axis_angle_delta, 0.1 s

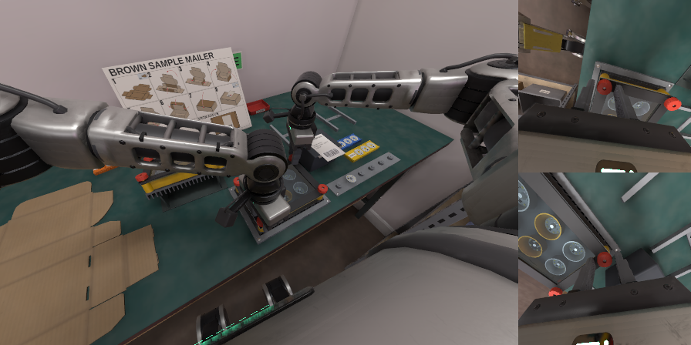R 433 -283 72, 0 0 -100, 95 -32 0, 36. L 274 -106 73, 0 0 -100, 99 16 0, 36. Base. Head -23 50. Camera 111 -30 459, 59 -25 -77, -39 -92 0

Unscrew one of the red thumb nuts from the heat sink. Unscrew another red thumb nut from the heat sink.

right position: 0.0 0.0 -0.3; rotation: 0.04 -0.11 -0.99 0.4; gripper: 1.5
left position: 0.0 0.0 -0.3; rotation: -0.37 -0.93 0.02 0.5; gripper: 1.5
base: 0.0 0.0 0.0
